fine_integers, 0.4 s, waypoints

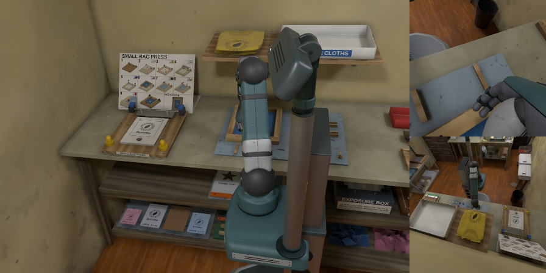R 124 -443 90, -57 -16 -80, 73 36 -59, 48, tips 15 16 124, 21 78 125, 4 79 125. Base. Camera -40 920 1004, 23 -79 -57, -97 -23 -7
12449,-44304,9007,-14357,-22217,6524,4792,1489,1558,12396,2128,7826,12515,391,7874,12492,0,0,0

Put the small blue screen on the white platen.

12512,-44299,8343,-9077,-25677,5612,4810,1499,1532,12396,2124,7796,12517,394,7830,12488,3,0,-4
